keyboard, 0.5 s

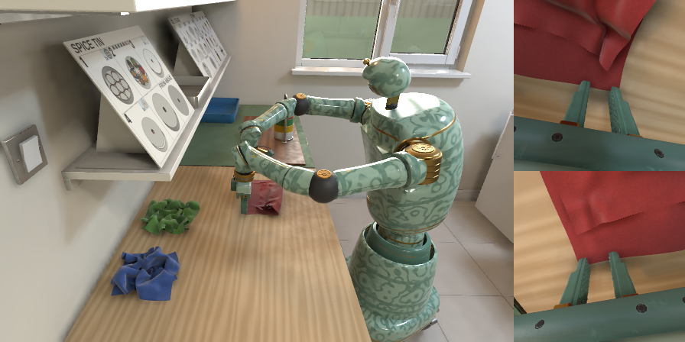R -18 662 1161, 0 100 0, -6 0 -100, 26. L -32 662 962, 0 100 1, -1 1 -100, 26. Base. Camera 676, 1 47 88, 100 -2 0

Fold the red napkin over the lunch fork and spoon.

R> d7 r27 s4 z3 L> d7 r27 w1 z3
